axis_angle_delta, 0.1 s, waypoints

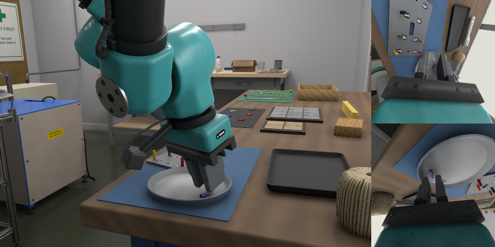R 636 -86 34, 32 -5 -95, 15 99 0, 14. L 716 55 107, 36 -58 -73, 12 -75 66, 22. Camera 249 -349 224, 77 60 -22, 62 -79 -2

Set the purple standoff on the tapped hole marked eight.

right position: 0.6 -0.1 -0.5; rotation: 0.31 -0.50 -0.81 0.5; gripper: 1.3
left position: 0.0 0.0 0.0
